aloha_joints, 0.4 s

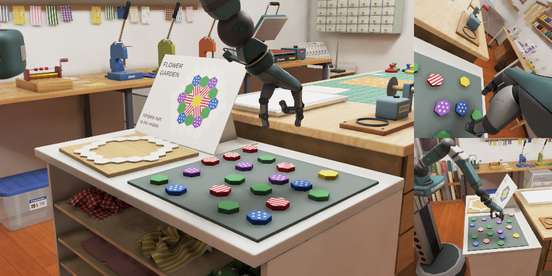R joints 9 53 96 -6 0, 676 -85 167, 0 0 -100, 99 -16 0, 40, tips 15 9 124, 15 84 125, 6 43 74. Torso joints 780. Base. Camera 137 -961 399, 36 90 -25, 92 -38 -1
[0.162, 0.921, 1.678, -0.105, -0.003, 0.41, 0.015, 0.009, 0.124, 0.015, 0.084, 0.125, 0.006, 0.043, 0.074, 0.780, 0.000, 0.000, 0.000]

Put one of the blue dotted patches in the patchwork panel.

[0.161, 0.899, 1.686, -0.091, -0.002, 0.42, 0.014, 0.009, 0.124, 0.015, 0.085, 0.125, 0.006, 0.043, 0.074, 0.745, 0.000, 0.000, 0.000]
